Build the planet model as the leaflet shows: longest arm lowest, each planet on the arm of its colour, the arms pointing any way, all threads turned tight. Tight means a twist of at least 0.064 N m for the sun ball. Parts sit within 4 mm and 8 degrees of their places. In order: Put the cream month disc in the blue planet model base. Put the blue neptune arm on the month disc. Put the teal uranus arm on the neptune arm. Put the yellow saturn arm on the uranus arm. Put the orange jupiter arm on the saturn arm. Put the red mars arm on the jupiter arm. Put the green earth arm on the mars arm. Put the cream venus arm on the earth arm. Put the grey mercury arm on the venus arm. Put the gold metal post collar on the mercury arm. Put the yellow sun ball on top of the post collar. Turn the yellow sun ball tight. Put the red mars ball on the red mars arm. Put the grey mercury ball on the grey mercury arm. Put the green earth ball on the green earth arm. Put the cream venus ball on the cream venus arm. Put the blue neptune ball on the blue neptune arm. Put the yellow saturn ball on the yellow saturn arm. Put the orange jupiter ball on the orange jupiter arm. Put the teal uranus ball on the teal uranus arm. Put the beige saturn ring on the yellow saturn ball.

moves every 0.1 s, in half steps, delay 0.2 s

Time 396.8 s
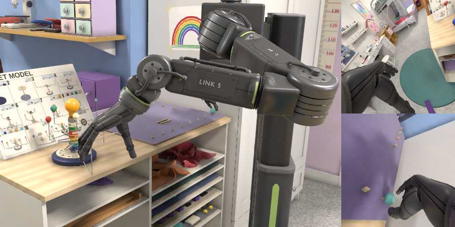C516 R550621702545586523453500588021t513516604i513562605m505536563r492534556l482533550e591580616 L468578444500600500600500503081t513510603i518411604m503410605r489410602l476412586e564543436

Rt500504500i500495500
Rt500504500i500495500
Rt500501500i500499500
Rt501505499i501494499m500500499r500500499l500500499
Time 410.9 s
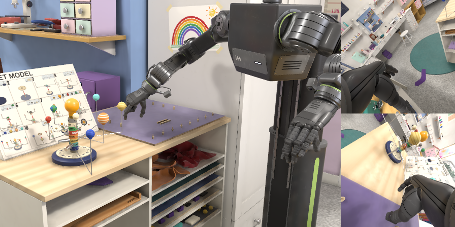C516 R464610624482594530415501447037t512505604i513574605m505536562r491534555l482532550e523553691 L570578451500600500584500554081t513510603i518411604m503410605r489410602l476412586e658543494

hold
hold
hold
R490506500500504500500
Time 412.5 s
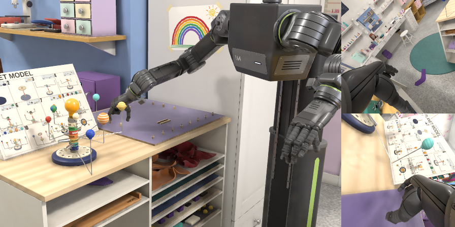C516 R447617642495595530400495498037t512505604i513574605m505536562r491534555l482532550e523563685 L570578451500600500584500554081t513510603i518411604m503410605r489410602l476412586e658543494

R463474606488546504500
R464470613488546502500
R470466621486546500500
R475464630486546500500
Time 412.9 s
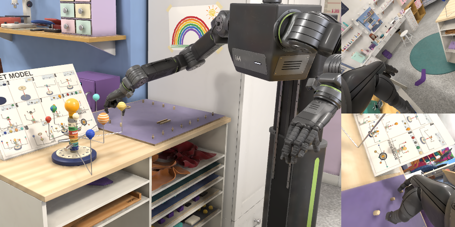C516 R441614658500597525403494524037t512505604i513574605m505536562r491534555l482532550e523560687 L570578451500600500584500554081t513510603i518411604m503410605r489410602l476412586e658543494

R482464635486546498500
R491470639488544498500
R500474642488542498500
R508484645488538500500
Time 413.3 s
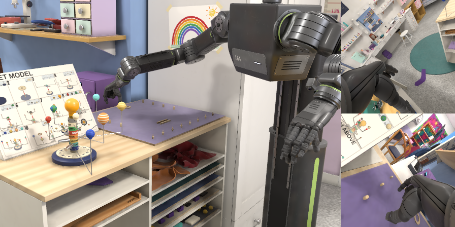C516 R437609678506599515413498549037t512505604i513574605m505536562r491534555l482532550e523554691 L570578451500600500584500554081t513510603i518411604m503410605r489410602l476412586e658543494

R518492643488534502500
R526504644490528504500
R534514640491524508500e530484519
R537526638493520509500
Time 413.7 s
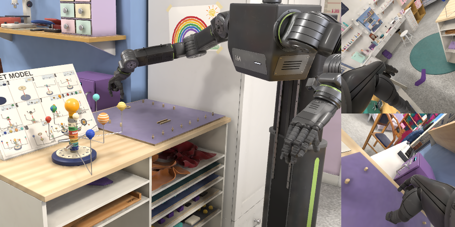C516 R438607701508599506425502566037t512505604i513574605m505536562r491534555l482532550e526548694 L570578451500600500584500554081t513510603i518411604m503410605r489410602l476412586e658543494

R540532631496516511500
R540536615498512511500
R537536597499508508500
R528530570501506506500
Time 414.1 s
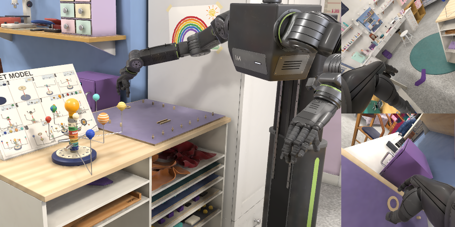C516 R444611723504600500433502574037t512505604i513574605m505536562r491534555l482532550e530547697 L570578451500600500584500554081t513510603i518411604m503410605r489410602l476412586e658543494

R518522548501504504500
R510514525
hold
hold
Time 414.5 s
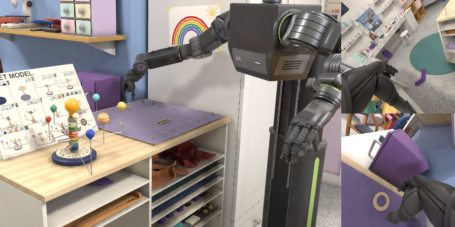C516 R448616735501600499435501576037t512505604i513574605m505536562r491534555l482532550e532549697 L570578451500600500584500554081t513510603i518411604m503410605r489410602l476412586e658543494

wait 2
Rt500499500i500501500
Rt500496501i500505501
Rt500491500i500510500
Rt500487499i500512499
Rt501488498i501510498
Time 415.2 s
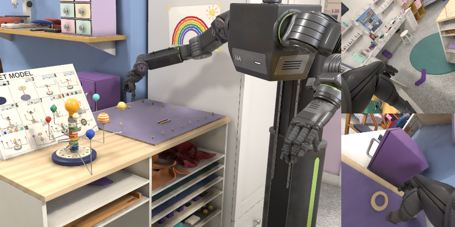C516 R448617736500600500435500576039t512504604i512575605m505536562r491534555l482532550e532550696 L570578451500600500584500554081t513510603i518411604m503410605r489410602l476412586e658543494

hold
Ri500502499
hold
hold
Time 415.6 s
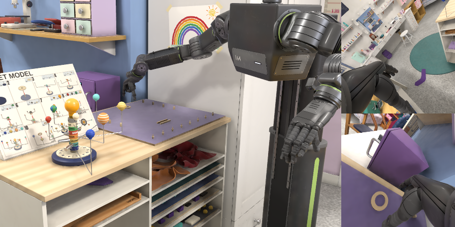C516 R448617736500600500435500576059t513490603i513587604m505536562r491534555l482532550e532550696 L570578451500600500584500554081t513510603i518411604m503410605r489410602l476412586e658543494

R500506498500502500500t500508501i500497500
R497512496500504500500t500511498i500492496
R495520495500506500500t500515492i500489491
R493524493500508502500t500512488i500491489
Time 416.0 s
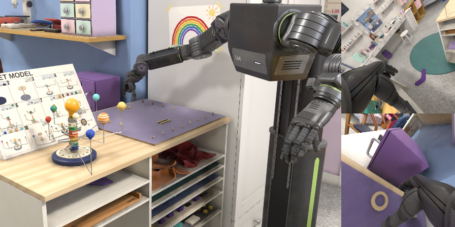C516 R448617736500600500435500576057t513491603i513585605m505536562r491534555l482532550e532550696 L570578451500600500584500554081t513510603i518411604m503410605r489410602l476412586e658543494

R492526491500508502500t500506495i500496495
R490526491500508500500t499505499i500496499m500500499r500500499l501501499
R490524491500508500500t500501498i500499497m500500501r500499500l501500500
R492526491500508500500t500503499i500498499m500501500
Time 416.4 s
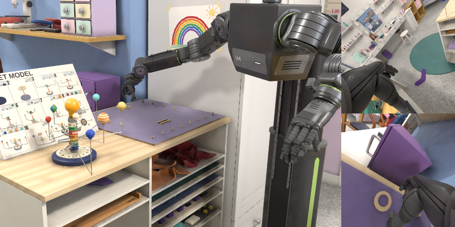C516 R447621735500600500439500579035t513507594i513572596m505536562r491534555l482532550e530553694 L570578451500600500584500554081t513510603i518411604m503410605r489410602l476412586e658543494

R492526491500508500500t500505498i500495499m500500498r500500498l500500498
R492526491500508500500t500498500i500501500m500501500r500500501l500500501
R493526493t500500501i500499499m500499500r500501500l500501500
R495526495t500496498i500503497m500500502r500500501l500500501
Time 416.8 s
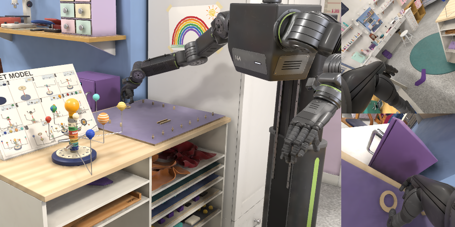C516 R446625733500600500443500582029t513511594i513568596m505537561r492534554l482533549e526557690 L570578451500600500584500554081t513510603i518411604m503410605r489410602l476412586e658543494

R495520497t500499500i500501500m500500501
R500514498t500504500i500497500m500500498r500500498l500500499
R500508498t500500499i500501500m499500500r500500501l500500501
Ri500501498m500500501r500500501l500500501
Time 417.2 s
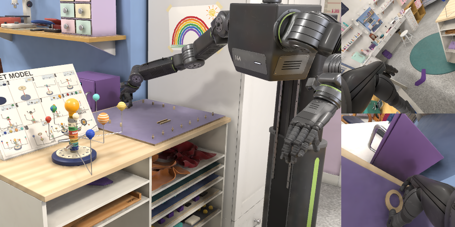C516 R445629733500600499444501583032t513508593i513570594m505536562r492534555l482533550e524559688 L570578451500600500584500554081t513510603i518411604m503410605r489410602l476412586e658543494

Rt500497498m500500501
Rt500498499
R502502500
hold
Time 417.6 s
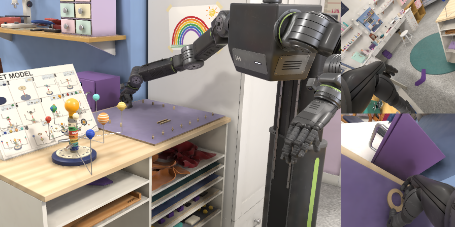C516 R445630732500600500444500583032t513509592i513571592m505536562r492534556l482533550e523559687 L570578451500600500584500554081t513510603i518411604m503410605r489410602l476412586e658543494

hold
Rt500502499i500497499
Rt500505499i500494499
hold
Ri500495500
Ri500498500
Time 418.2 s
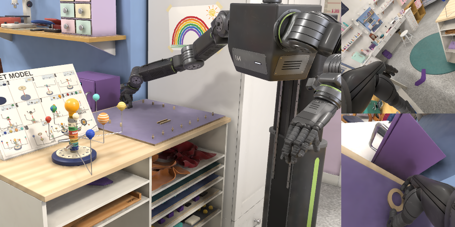C516 R445630732500600500444501583030t513510591i513568591m505536562r492534556l482533550e523559687 L570578451500600500584500554081t513510603i518411604m503410605r489410602l476412586e658543494

Rt501505499i501496499m500500499r500500498l501500498
R500500500m500500497
Rt500505499i500495499r500500497
Rm500500497l500500498
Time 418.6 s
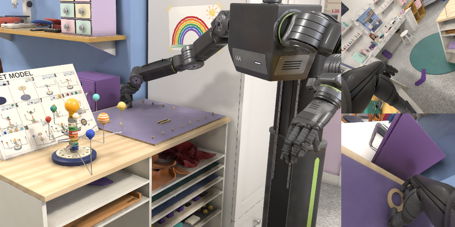C516 R445630732500600500444501583027t513512591i513567591m505536562r492534555l482533550e523559687 L570578451500600500584500554081t513510603i518411604m503410605r489410602l476412586e658543494

hold
Ri501494499r500501498
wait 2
R500492500
R500484500
R499472494500496500500
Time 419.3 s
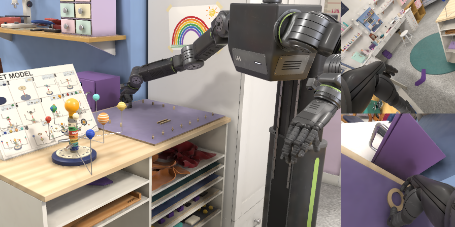C516 R445630732500600500444500583027t513512591i513568591m505537558r492535551l482533547e523559687 L570578451500600500584500554081t513510603i518411604m503410605r489410602l476412586e658543494

R499466482502488500500t500505499i501493498m500500499r500500499l500501499
R499462456500478500500
R496462430500470500500t499507499i501491498m500500498r500500498l500501498e540470534
R496468405500464500500
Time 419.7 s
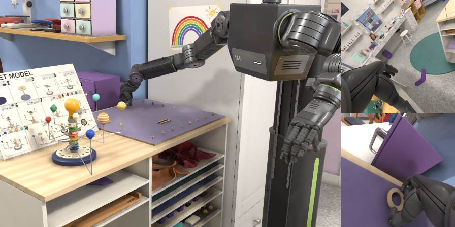C516 R444627732500600500442500582027t513513591i513568591m505537558r492535551l482533547e525558689 L570578451500600500584500554081t513510603i518411604m503410605r489410602l476412586e658543494

R496474389500462500500t499508498i501490497m500500498r500501498l500501498
R496480381498462500500t500510498m500500498
R498482379498462498500i502489497r500501498
R500482378498462498500
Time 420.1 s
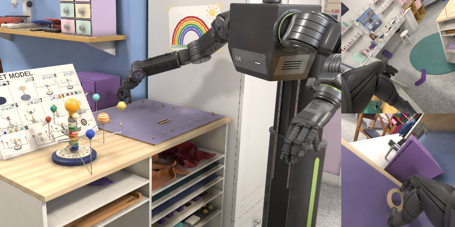C516 R443621719500600501429499570027t513512591i513567591m505537556r492535549l482534545e531554694 L570578451500600500584500554081t513510603i518411604m503410605r489410602l476412586e658543494

R502480378498462498500m500501498l500500499
R504478380498462498500e503486508
R506476381498462498500e497484507
R508472381498462498500e495482507
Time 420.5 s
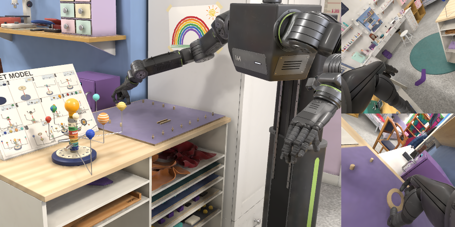C516 R443619699500600501416500554027t513512591i513567591m505537554r492536548l482535544e534553696 L570578451500600500584500554081t513510603i518411604m503410605r489410602l476412586e658543494

R511470383498462498500
R513466382498462498500
R515464384498460498500
R515462384498460498500
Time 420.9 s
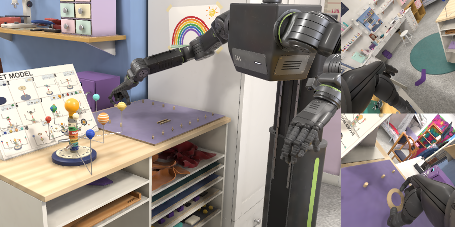C516 R444614680501600501406500535028t513512591i513567591m505538553r492536547l481535543e534550697 L570578451500600500584500554081t513510603i518411604m503410605r489410602l476412586e658543494

R515460386498460500500
R516460388498460500500e473480498
R516458388498458502500
R516458390496458501500
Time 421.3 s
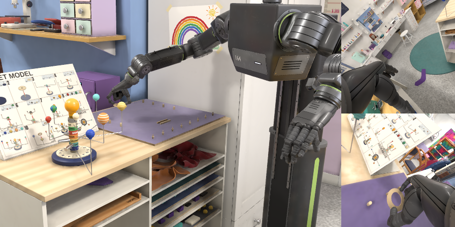C516 R446609661501600501401501514028t513512591i513567591m505538553r492536547l481535543e531548697 L570578451500600500584500554081t513510603i518411604m503410605r489410602l476412586e658543494

R514456390496458501500
R512454390496460501500
R512454390498460502500
R510452393498460502500
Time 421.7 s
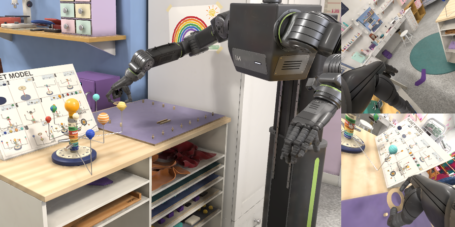C516 R448602643500600500400500491028t513512591i513567591m505538553r492536547l481535543e527546696 L570578451500600500584500554081t513510603i518411604m503410605r489410602l476412586e658543494

R510452393498458500500
R508450391498458500500
R508450389498458500500
R507452387498460500500
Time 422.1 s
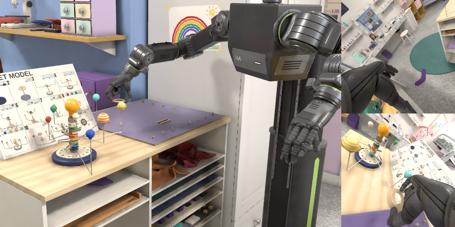C516 R449595626500600500405500469028t513512591i513567591m505538553r492536547l481535543e521550691 L570578451500600500584500554081t513510603i518411604m503410605r489410602l476412586e658543494

R505458388500462500500e439522437
R506468391500464500500e437512438
R504478402500468500500e440498445
R503488424500476500500e454496457
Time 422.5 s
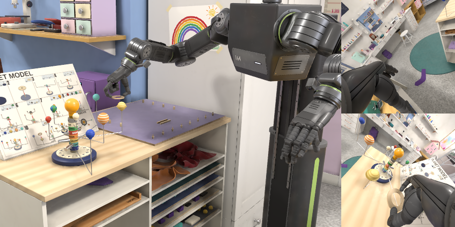C516 R450587608500600500414500449028t513512591i513567591m505538553r492536547l481535543e512556682 L570578451500600500584500554081t513510603i518411604m503410605r489410602l476412586e658543494

R503496447500484500500e468494469
R503498471e483496483
hold
hold
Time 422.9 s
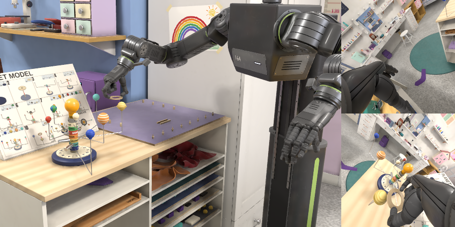C516 R451585594500600501423500436028t513512591i513567591m505538553r492536547l481535543e503556674 L570578451500600500584500554081t513510603i518411604m503410605r489410602l476412586e658543494

hold
hold
R506502501
R514504498
R523508494
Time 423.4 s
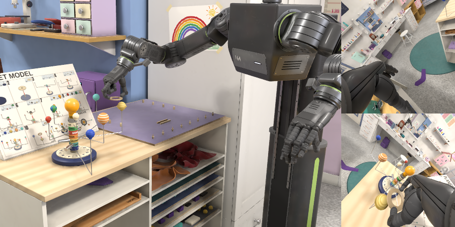C516 R451585592500600500424500435028t513512591i513567591m505538553r492536547l481535543e502556673 L570578451500600500584500554081t513510603i518411604m503410605r489410602l476412586e658543494

R529510493500500498500
R527508493
R524508496e498492502
R516506497e497488505
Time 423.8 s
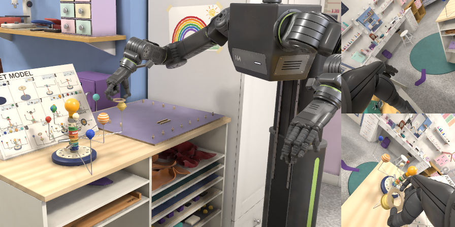C516 R454586591500600500424500435028t513512591i513567591m505538553r492536547l481535543e503556673 L570578451500600500584500554081t513510603i518411604m503410605r489410602l476412586e658543494

R508508499e495484507
R504510501
R502514502
R502516502
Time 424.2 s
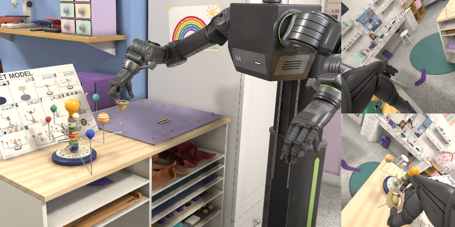C516 R456588590501600500424501435028t513512591i513567591m505538553r492536547l481535543e503555674 L570578451500600500584500554081t513510603i518411604m503410605r489410602l476412586e658543494

R502516502
hold
R500506502
hold
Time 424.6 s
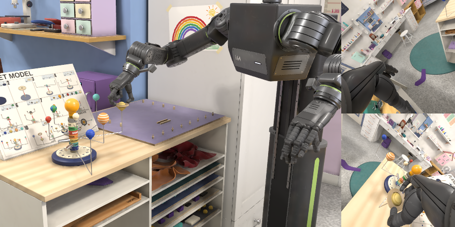C516 R456590590501600500424501435028t513512591i513567591m505538553r492536547l481535543e503555674 L570578451500600500584500554081t513510603i518411604m503410605r489410602l476412586e658543494

hold
hold
Rt501510497i501490497
Rt500505499i500495499
Rt499500500i501500500
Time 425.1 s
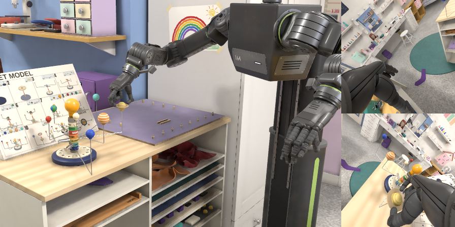C516 R456591590501600500424501435028t513512591i513567591m505538553r492536547l481535543e503555674 L570578451500600500584500554081t513510603i518411604m503410605r489410602l476412586e658543494

Rt498499500i500501500
Rt499498500i500502500
Rt500497501i499503501
Rt501496502i500504502m500500501r500500501l500500501
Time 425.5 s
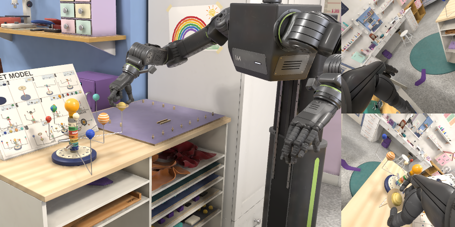C516 R456591590501600500424501435028t513512591i514567591m505538553r492536547l481535543e503555674 L570578451500600500584500554081t513510603i518411604m503410605r489410602l476412586e658543494

Ri500503502m500499504
R502498502t500498501i500501501m500499506r500498505l501498504
R502492502t500497503i500502503m500499506l500499503
R502480502t500497502m500500505r500499502
